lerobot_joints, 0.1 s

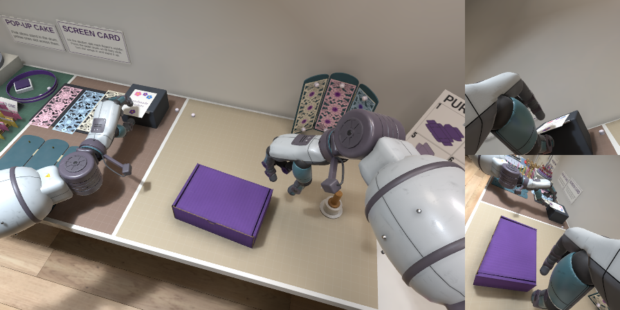R joints 70 66 -59 98 98 -58 -42, 672 -342 147, 1 0 -100, 45 89 0, 18, tips 21 31 153, 23 84 155, 9 55 93. L joints 44 29 -50 94 -54 -53 99, 831 134 87, 82 3 -57, -55 -19 -81, 18, tips 22 -31 153, 23 -85 155, 9 -54 93. Torso joints 513. Base. Camera 236 -320 745, 62 14 -77, 26 -97 3
{"right_j1.pos": 70.2, "right_j2.pos": 65.7, "right_j3.pos": -59.3, "right_j4.pos": 98.0, "right_j5.pos": 98.4, "right_j6.pos": -57.7, "right_j7.pos": -42.2, "right_grip.pos": 15, "right_thumb_x.pos": 21.5, "right_thumb_y.pos": 31.2, "right_thumb_z.pos": 153.5, "right_index_x.pos": 22.9, "right_index_y.pos": 84.2, "right_index_z.pos": 154.7, "right_middle_x.pos": 8.8, "right_middle_y.pos": 54.6, "right_middle_z.pos": 92.8, "left_j1.pos": 44.0, "left_j2.pos": 29.2, "left_j3.pos": -50.0, "left_j4.pos": 94.4, "left_j5.pos": -54.5, "left_j6.pos": -52.8, "left_j7.pos": 99.4, "left_grip.pos": 15, "left_thumb_x.pos": 21.5, "left_thumb_y.pos": -31.4, "left_thumb_z.pos": 153.3, "left_index_x.pos": 22.7, "left_index_y.pos": -84.7, "left_index_z.pos": 154.9, "left_middle_x.pos": 8.7, "left_middle_y.pos": -54.4, "left_middle_z.pos": 93.2, "t1.pos": 512.9, "forward.pos": 0.0, "left.pos": 0.0, "turn_left.pos": 0.0}

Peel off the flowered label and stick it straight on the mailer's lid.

{"right_j1.pos": 70.2, "right_j2.pos": 65.7, "right_j3.pos": -59.2, "right_j4.pos": 98.1, "right_j5.pos": 98.5, "right_j6.pos": -57.7, "right_j7.pos": -42.3, "right_grip.pos": 15, "right_thumb_x.pos": 21.5, "right_thumb_y.pos": 31.9, "right_thumb_z.pos": 153.3, "right_index_x.pos": 22.7, "right_index_y.pos": 84.3, "right_index_z.pos": 154.7, "right_middle_x.pos": 7.9, "right_middle_y.pos": 54.5, "right_middle_z.pos": 92.8, "left_j1.pos": 44.5, "left_j2.pos": 27.8, "left_j3.pos": -50.3, "left_j4.pos": 90.9, "left_j5.pos": -60.2, "left_j6.pos": -52.3, "left_j7.pos": 104.2, "left_grip.pos": 8, "left_thumb_x.pos": 21.9, "left_thumb_y.pos": -35.9, "left_thumb_z.pos": 152.3, "left_index_x.pos": 23.2, "left_index_y.pos": -80.4, "left_index_z.pos": 153.9, "left_middle_x.pos": 8.7, "left_middle_y.pos": -54.4, "left_middle_z.pos": 90.7, "t1.pos": 512.8, "forward.pos": -0.1, "left.pos": 0.0, "turn_left.pos": 0.0}
